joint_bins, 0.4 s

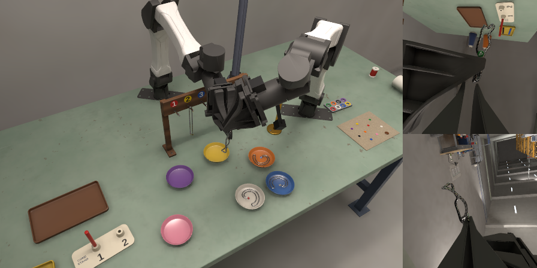R joints 43 7 110 -27 110 0, 489 21 264, 92 40 0, -40 92 0, 1. L joints 21 26 52 49 44 -27, 493 16 298, 26 -87 -41, 96 29 -1, 13. Camera 989 42 789, -68 -12 -73, -18 98 0

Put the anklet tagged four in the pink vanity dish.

119 130 123 140 112 128 0 128 127 131 125 128 126 45
